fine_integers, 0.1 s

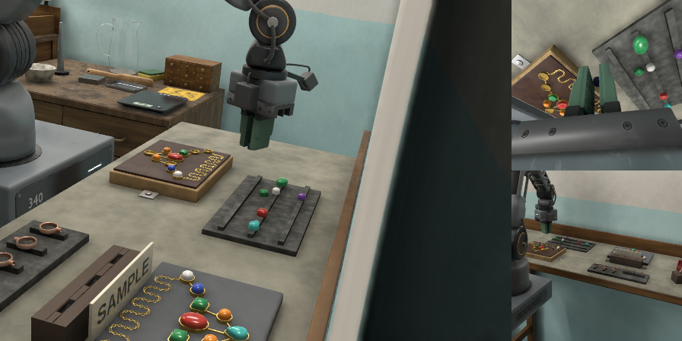R 474 105 912, 0 0 -100, 91 -41 0, 10. Camera 665 -718 1166, -20 92 -34, 96 26 14
47386,10541,91237,26343,17087,-28,1027

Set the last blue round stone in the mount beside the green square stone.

43434,11032,91130,27538,15088,-31,0
